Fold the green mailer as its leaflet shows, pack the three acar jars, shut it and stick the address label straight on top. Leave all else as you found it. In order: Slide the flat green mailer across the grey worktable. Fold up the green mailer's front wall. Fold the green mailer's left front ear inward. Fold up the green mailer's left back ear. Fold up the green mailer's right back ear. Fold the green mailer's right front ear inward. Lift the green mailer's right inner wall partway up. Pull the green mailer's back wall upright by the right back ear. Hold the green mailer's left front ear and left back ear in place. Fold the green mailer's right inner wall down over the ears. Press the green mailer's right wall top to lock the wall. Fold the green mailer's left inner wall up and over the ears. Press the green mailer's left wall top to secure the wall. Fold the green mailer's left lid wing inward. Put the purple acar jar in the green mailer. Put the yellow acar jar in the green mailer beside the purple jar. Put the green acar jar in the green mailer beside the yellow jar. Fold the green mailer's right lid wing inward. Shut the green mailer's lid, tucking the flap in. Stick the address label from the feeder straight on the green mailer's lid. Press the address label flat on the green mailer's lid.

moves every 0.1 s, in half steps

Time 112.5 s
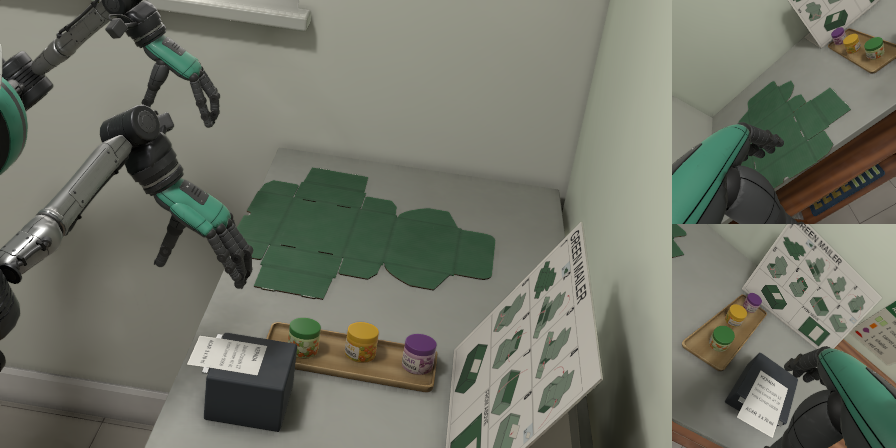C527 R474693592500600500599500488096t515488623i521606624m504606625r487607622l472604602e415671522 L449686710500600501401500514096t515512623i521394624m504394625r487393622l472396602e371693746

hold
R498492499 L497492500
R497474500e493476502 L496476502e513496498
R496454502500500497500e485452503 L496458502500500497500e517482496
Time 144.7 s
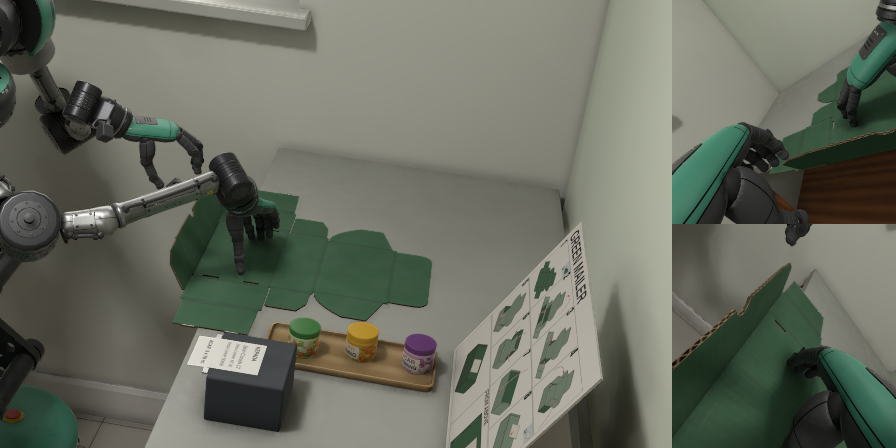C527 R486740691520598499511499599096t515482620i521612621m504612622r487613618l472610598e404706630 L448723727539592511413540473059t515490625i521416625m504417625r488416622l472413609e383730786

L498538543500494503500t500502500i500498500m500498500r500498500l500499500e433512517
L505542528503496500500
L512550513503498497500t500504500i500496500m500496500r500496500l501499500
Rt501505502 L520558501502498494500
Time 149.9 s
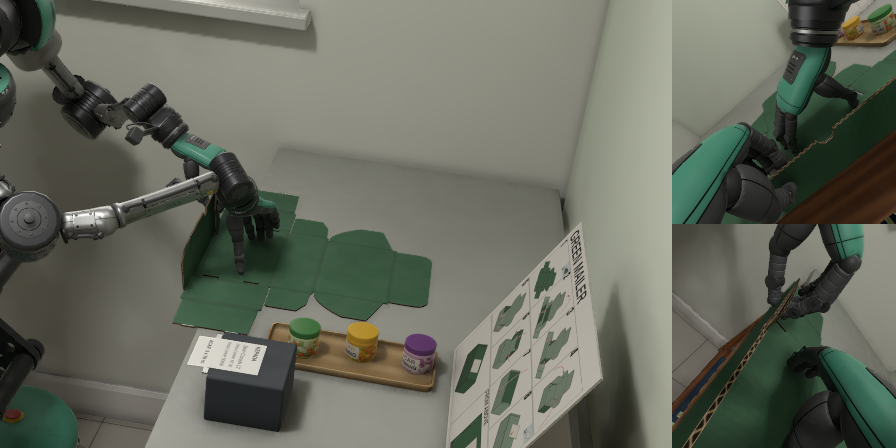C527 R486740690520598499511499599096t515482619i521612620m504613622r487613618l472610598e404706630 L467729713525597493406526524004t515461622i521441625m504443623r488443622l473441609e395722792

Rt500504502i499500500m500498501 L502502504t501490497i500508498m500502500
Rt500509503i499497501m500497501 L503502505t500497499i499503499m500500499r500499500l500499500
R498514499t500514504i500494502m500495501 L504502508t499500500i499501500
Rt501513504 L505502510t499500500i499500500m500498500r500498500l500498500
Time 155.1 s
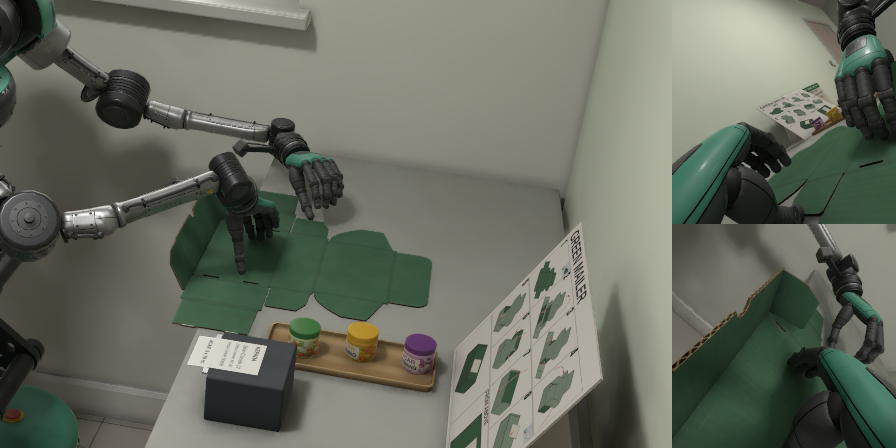C527 R486740691520598499511499599096t514483620i521612620m503610622r487613618l472610598e404706630 L514734730532567433471574561044t513484625i521426625m504425625r488424622l472423609e413711784

Rt501500500 L501484496t504496500
Rt501501500 L501482496t504495499
Rt501502501i500499501m501501500 L501480493t504494499
Rt501503501i500498501 L501476490t505494499
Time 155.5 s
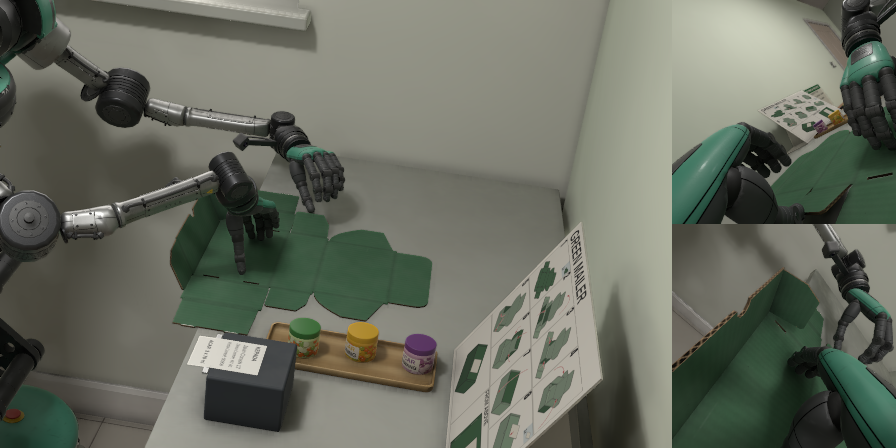C527 R486740691520598499511499599096t514483620i521613620m503611622r487613618l472610598e404706630 L514730729532567433471574561042t514483624i521426625m504425625r488424622l472423609e413710786

Rt501505501m501500500 L499474486
Rt501504501 L500476482t505494500
L498480477
Rt501505502i500498501 L498482475e499500504
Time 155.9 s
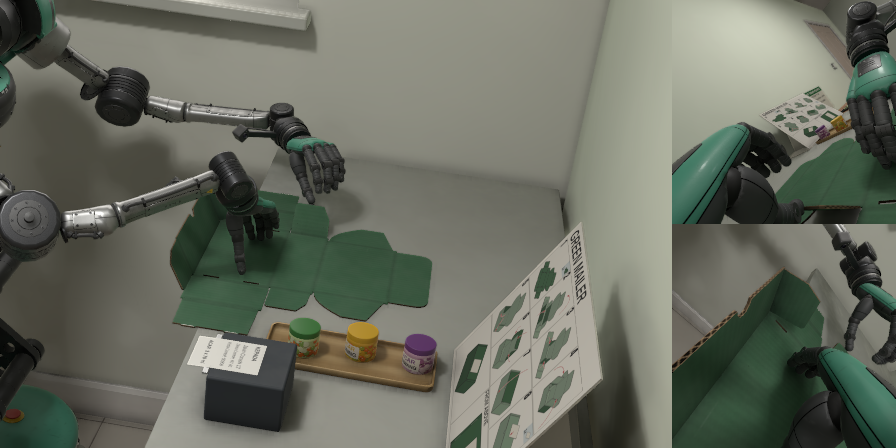C527 R486740691520598498511500599096t514484620i521612620m503611621r487613618l472610598e404706630 L514724726532567433472574561038t515479624i521426625m504425625r488424622l472423609e412710786

Rt501506502m501499501 L498486472e500500503
L500486472e501500498
L500488472t502500500
Rt501505502 L499490473t501501500
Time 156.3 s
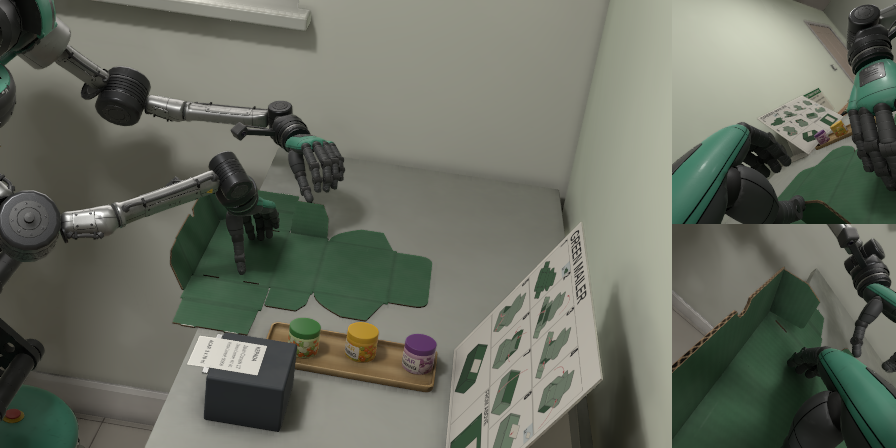C527 R486740691520598498511500599096t514484620i521612621m503611622r487613618l472610598e404706630 L513721721532567433471574561036t518477624i521426625m504425625r488424622l472423609e413710787

Rt501504502 L501498496t500502500
Rt501503501i500499500 L505510528t499502500
Rt501502501m501500501 L508524549t499502500
Rt501501500i501500500 L507532551502500501500t499502500
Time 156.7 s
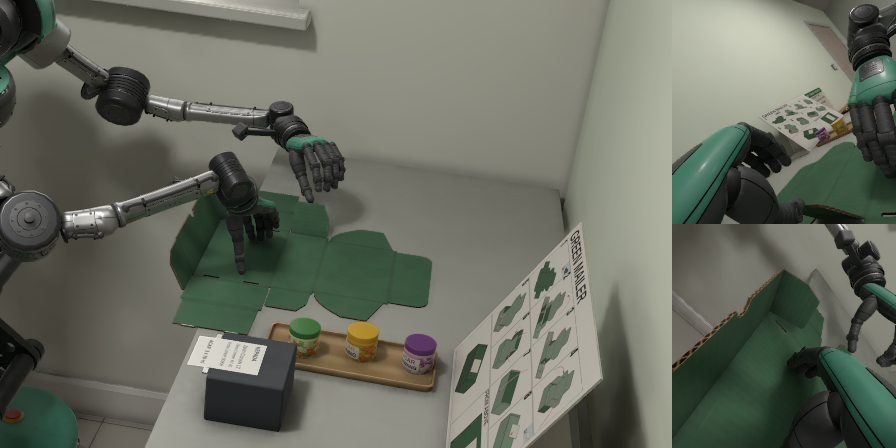C527 R486740691520598498511499599096t514483620i521611620m503611622r487613618l472610598e404706630 L514724726532567433471574561039t517480624i521426625m504425625r488424622l472423609e413710787

L508536543509500505500t499501500
L510536537516500509500t499501500
L508526525515500507500
L505514512t499500500
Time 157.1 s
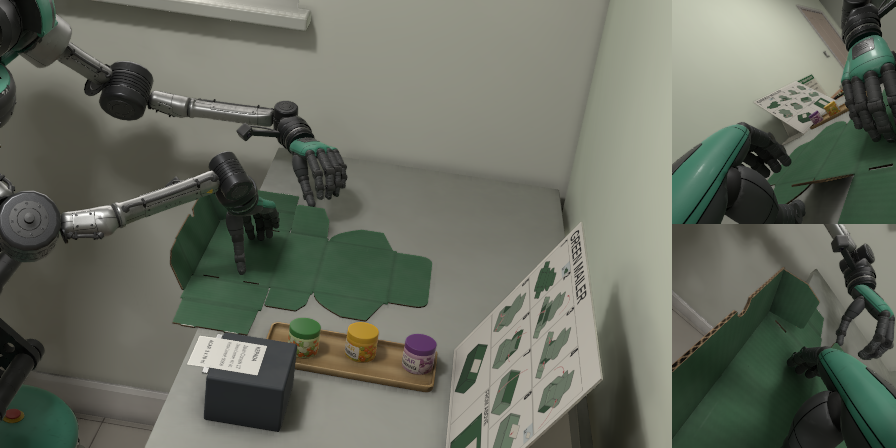C527 R486740691520598498511499599096t514484620i521612620m503611622r487613618l472610598e404706630 L515730733529574439468568567040t516481624i521426625m504425625r488424622l472423609e414708788

Lt499500500
hold
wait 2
L505516488507490504500
L508530475512482508500
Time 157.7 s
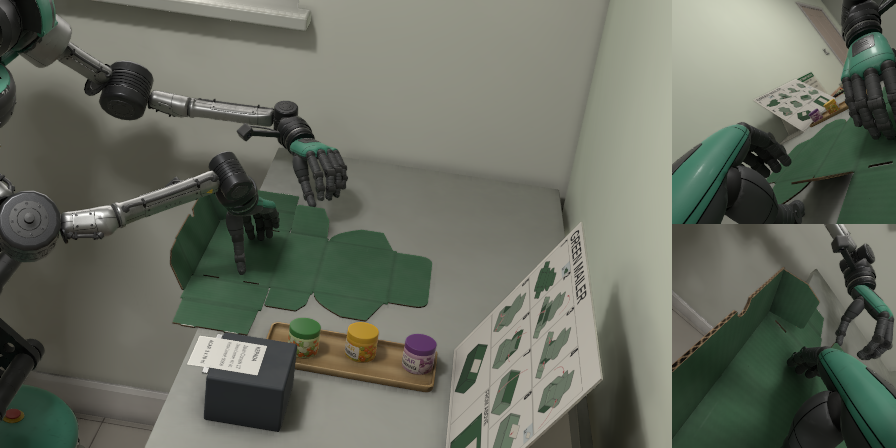C527 R486740691520598498511499599096t514483620i521612620m503611622r487613618l472610598e404706630 L515731733529575441466566567040t515481624i521426625m504425625r488424622l472423609e414708789

L506528465510484506500
L504512461506492502500
L502494457506496502500
L502482454509498505500e513484503
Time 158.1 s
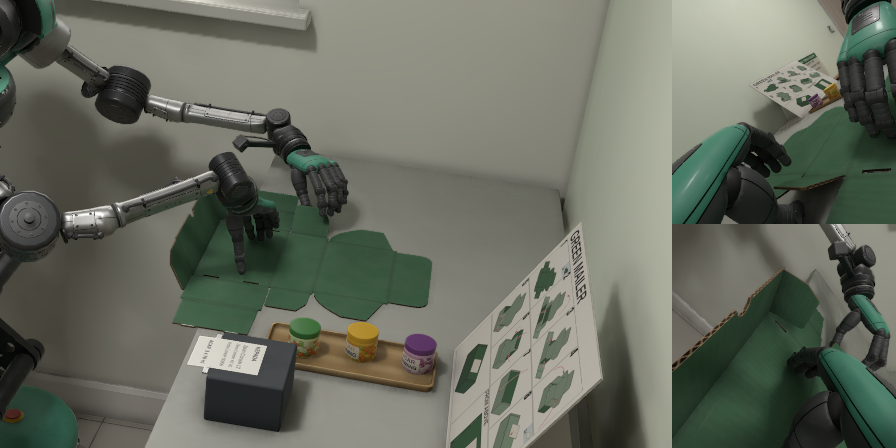C527 R486740691520598498511499599096t514483620i521612620m503611622r487613618l472610598e404706630 L516735725531580448459561568040t515481624i521426625m504425625r488424622l472423609e413710788

L503472453517500511500
L503470447525502516500
L502476442529500519500
L499488439529500519500
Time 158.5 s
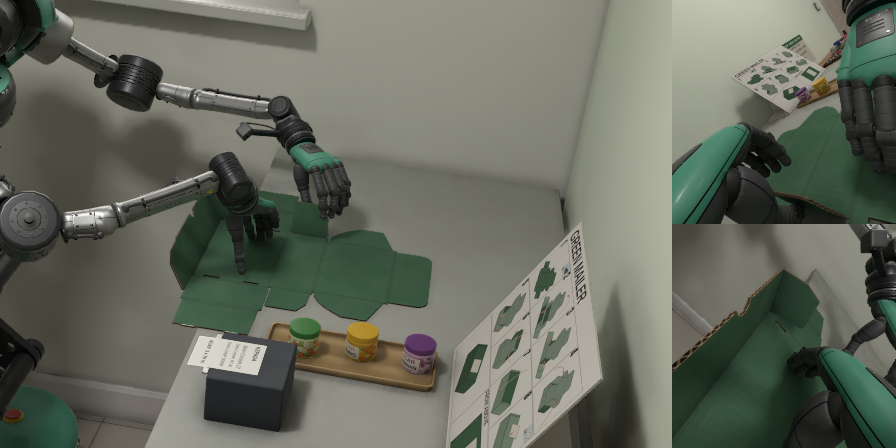C527 R486740691520598498511499599096t514483620i521612620m503611622r487613618l472610598e404706630 L515729715523589461454545576042t514483624i521426625m504425625r488424622l472423609e419701787

L499504439529500519500
L501514440529500519500t502497500
L500522453519500511500
L500526469t502497500
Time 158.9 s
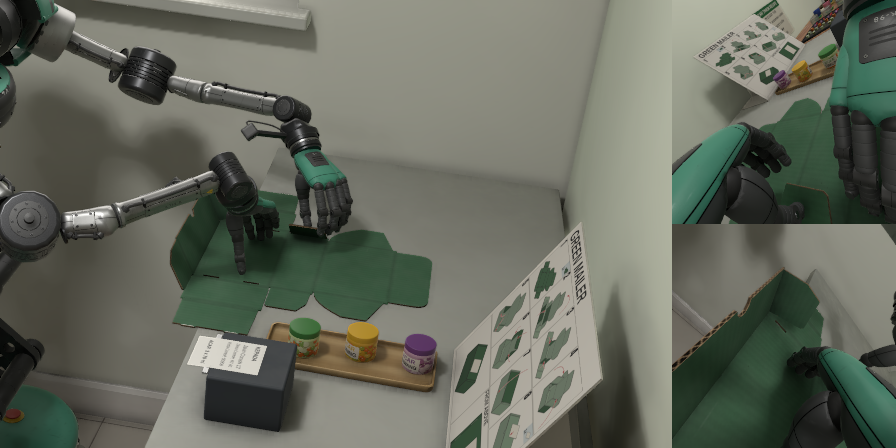C527 R486740691520598498511499599096t514484620i521612620m503611622r487613618l472610598e404706630 L515731704512597479450525583041t514482624i521426625m504425625r488424622l472423609e426694777

L498532480t502497500
L499528483
L499520492
hold
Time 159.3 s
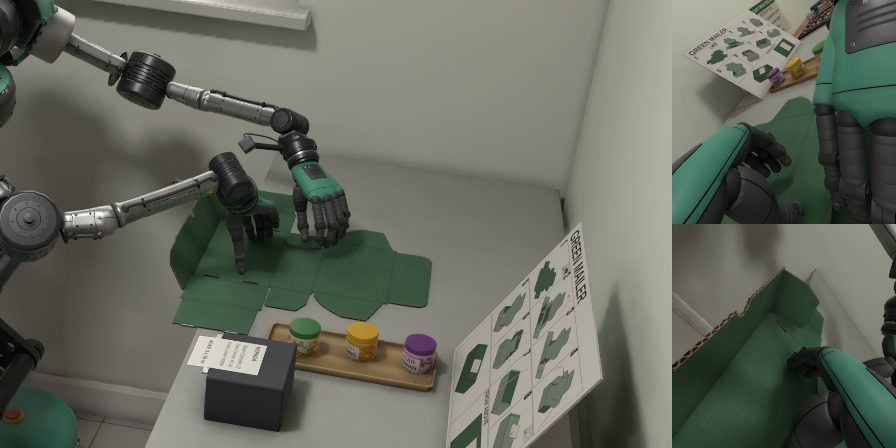C527 R486740691520598498511499599096t514484620i521612620m503611622r487613618l472610598e404706630 L514736701513597479450524583040t515480624i521426625m504425625r488424622l472423609e426696774

L501512498
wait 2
L503508500t501500500
L504490511
L505472525
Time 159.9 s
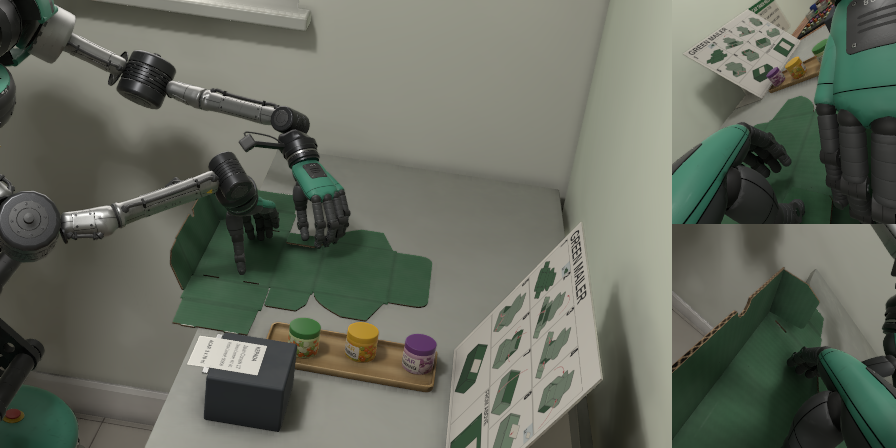C527 R486740691520598498511499599096t514484620i521612620m503611622r487613618l472610598e404706630 L514734702512597480450524583039t516480624i521426625m504425625r488424622l472423609e426695774

L507464538
L507470545t500501500
L508476559
L509476570t499501500
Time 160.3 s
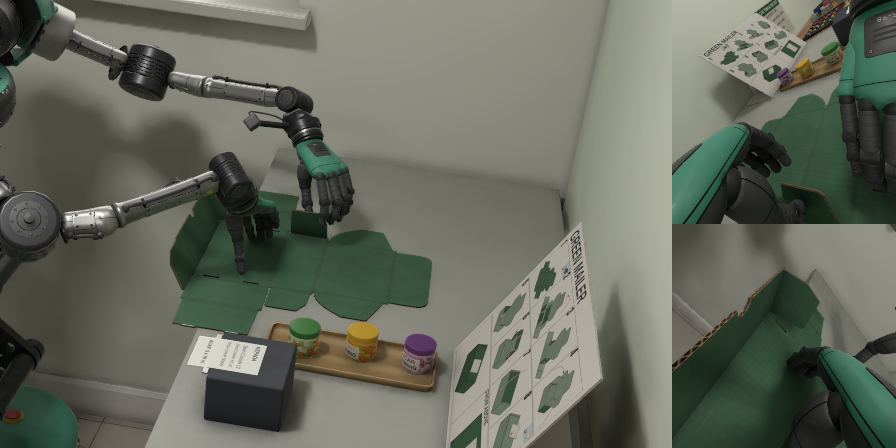C527 R486740691520598498511499599096t514484620i521612620m503611622r487613618l472610598e404706630 L516728713513597479450524583040t516480624i521426625m504425625r488424622l472423609e425694781

L509476570
L509478557e497484531
L507486532e500486518
hold
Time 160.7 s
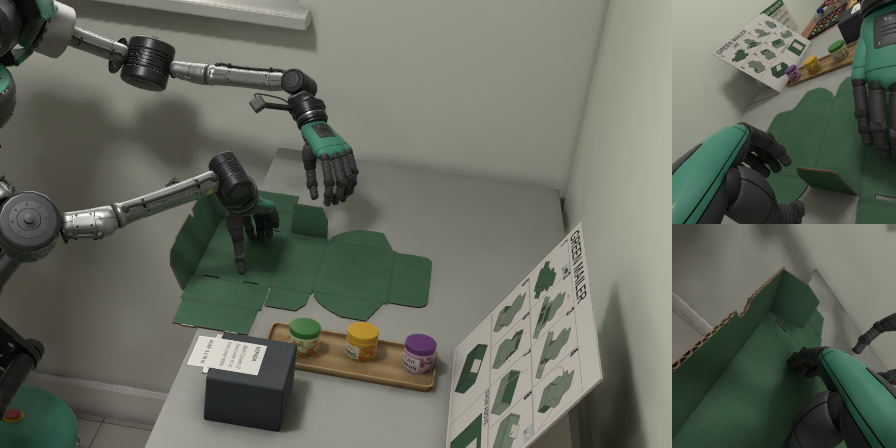C527 R486740691520598498511499599096t514483620i521612620m503611622r487613618l472610598e404706630 L517724723513597479450525583040t515481624i521426625m504425625r488424622l472423609e425691787

hold
hold
L502502501
hold
hold
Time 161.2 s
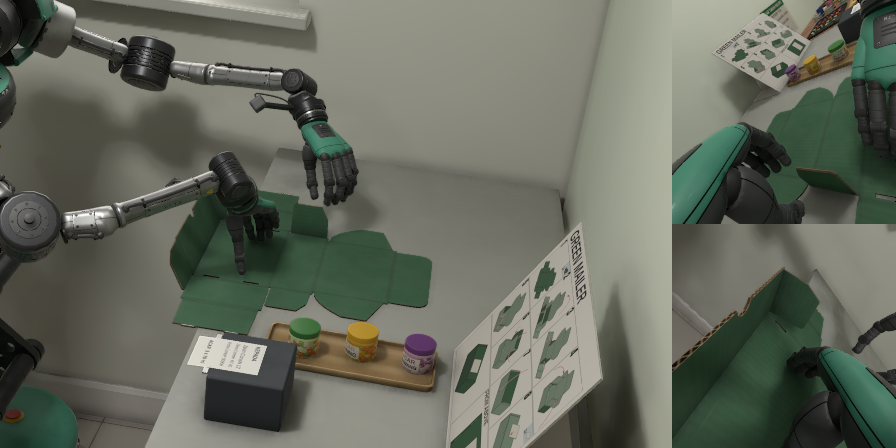C527 R486740691520598498511499599096t514483620i521612620m503611622r487613618l472610598e404706630 L517724723513597479450524583040t515481624i521426625m504425625r488424622l472423609e425691787

hold
R500500497 L490504494504508498500t500504500i500496500m500496500r500497500l500496500
R500484497 L478506486507516498500t500503500i500497500m500497500r500498500l500498500
R500464500m501500500 L470508483508518496500t500507500i500493500m500493500r500493500l501496500
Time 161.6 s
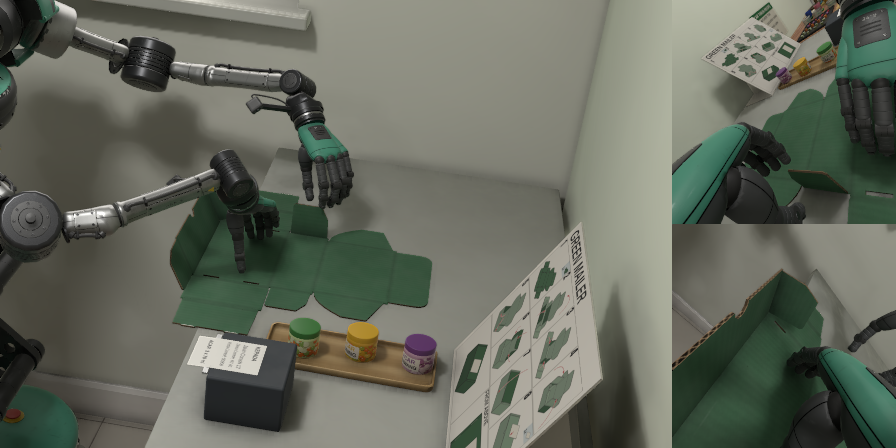C527 R486738690519598498511500599096t514484621i522612620m504611623r487613618l472610598e404705630 L514725721512597481456522587046t515484624i521423625m504422625r488422622l472420609e424692787

R501450496501502498500t501504502i499499501m500498501r500497502l500497502 L469506481508518496500t500502500i500498500m500498500r500498500l500498500
R504462474510506498500t501514504i499494502m500495501 L467506483508520496500t500507500i500494500m500494500r500494500l500493500
R510480451518512497500t501502502i500497502m500495503r500496502l500496503 L469504484508520496500t500502500i500498500m500499500r500498500l500497500
R516494438522516495500i500497502m500496502r500495502l500496503 L470506483508518496500t500507500i500493500m500494500r500493500l500494500
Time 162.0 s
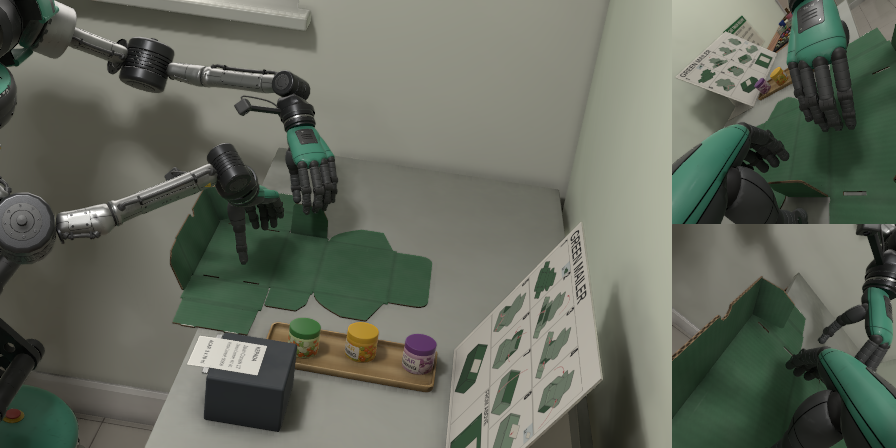C527 R487731684521598505517491598096t515490624i521608622m504607625r487609621l472606601e403705626 L508726718513598486469518593057t515489624i521417625m504417625r488417622l472414609e424692788

R516494438524516494500t500497499i500497502m500497501r500494501 L470506480508518496500t500502500i500498500m500498500r500498500l500499500
R516494438524516494500t500503501i500496502m500495500l500496502 L469508481508520496500t500507500i500494500m500493500r500494499l500496499
R516494438522516495500t500505501i500494502m500495500r500495500l500497502 L469508484508520496500t500502500i500498500m500498500r500498499l500498500
R515494439522516495500t500507501i500491501m500495500r500495500 L469506484507518495500t500507500i500493500m500493500r500493500l500496499
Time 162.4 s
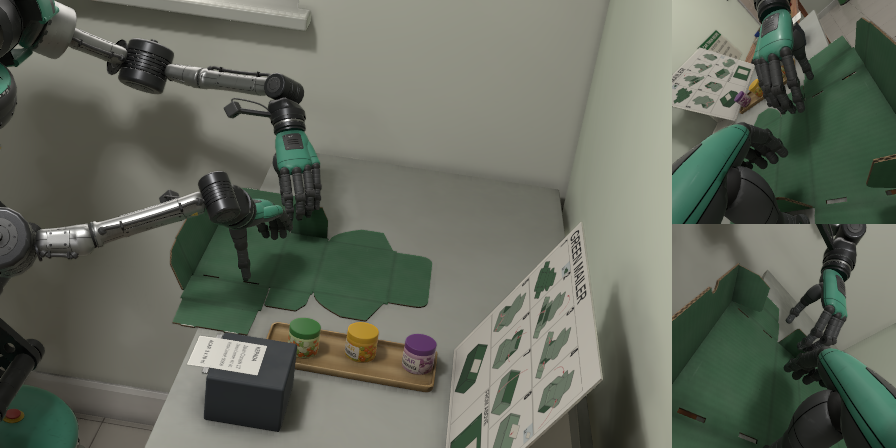C527 R491730672527595518527474593094t516493624i521602625m504601625r487602622l472602604e397708620 L501728714514598490482513598068t515494624i521412626m504412625r488411621l472409609e423693788

R515494442524516494500t499506500m500495500r500495500l500495503 L469506481508518496500t500503500i500497500m500498500r500497500
R515496445524516494500t499505500i500495500m500495500r500495500l500496502 L470506480508520496500t500507500i500493500m500493500r500493500l500494497
R516498450524516494500t500505500i500495500m500495500r500495500l501496502 L470506477508520496500t500503500i500497500m500497500r500497500l500496498
R516498456522516495500t500505500i500494500m500495500r500495500 L468508473510518495500t500507500i500493500m500492500r500493500l500494497
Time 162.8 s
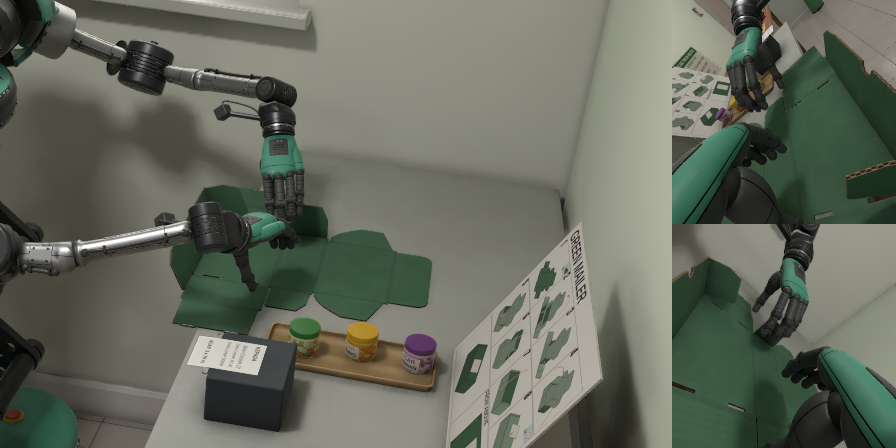C527 R494729661534589531535458583079t515500624i521593625m504595625r488595621l472597606e392711618 L495729710516598493496507600081t515501624i521405626m504405626r488405622l472404606e423694787

R518500460522516495500t500505500i500495500m500495500r500495500l500496502 L467510467508518496500t500503500i500497500m500497500r500497500l500497499
R518498463524516494500t500505500i500495500m500495500r500495500l500492503 L467512459508518496500t500507499i500494499m500493499r500493500l500495498
R518500466524516494500t500505500i500495500m500493500r500495500l500494502 L468514452508516496500t500504500i500497500m500497500r500496500l500499500
R517500470524516494500t500505500i500495500r500495500l500495501 L475516452505514497500t501508498i500492498m500492499r500493499l500494497
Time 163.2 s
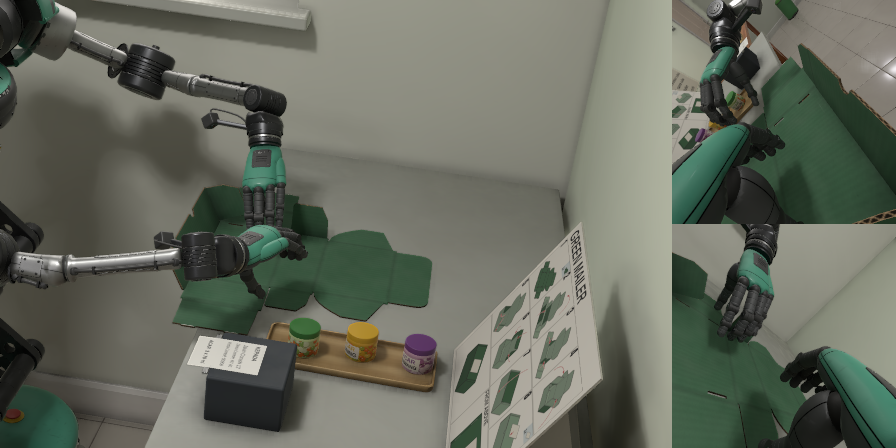C527 R499728654541581541542443571066t515506624i521586625m504587625r488588621l472589609e389714618 L488732702518598497508501600096t514509624i521397625m504398625r488397622l472400604e424695784

R518502473522516495500t500507500i500495500m500493500r500493500l500495500 L481520460503510500500t501510496i500490496m500489497r500490497l500492495
R519502471522516495500t500505500i500495500l500494500 L488530477501506498500i500491496r500491497
R519502474522516495500t500506500i500495500m500493500r500493500l500495500 L495538488i500491496l500494496
R519500474524516494500i500495500l500495500 L498536496500500500500e497506497
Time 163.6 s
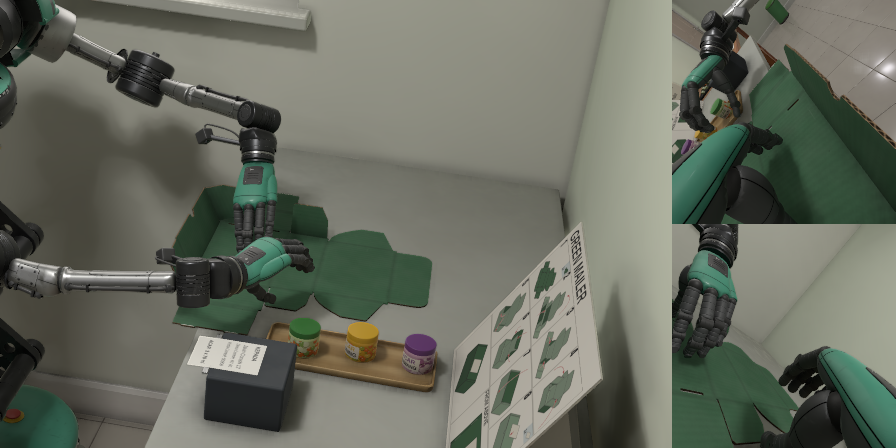C527 R503728649549572549547431555052t515513624i521580625m504579625r488580621l472582609e388716621 L487738697519598498512500599096t515518620i521390623m504388622r488388619l472391599e424697780

R518500476521514494500t500504500i500495500m500495500r500495500l500495500 L498526499
R510502485514510496500t500504500i500495500m500496500r500495500l500496500 L500518500
R502502494t500504500 L499518502
R500500500t500502500i500499500m500499500r500498500l500499500 L499518502t503500499i500496497
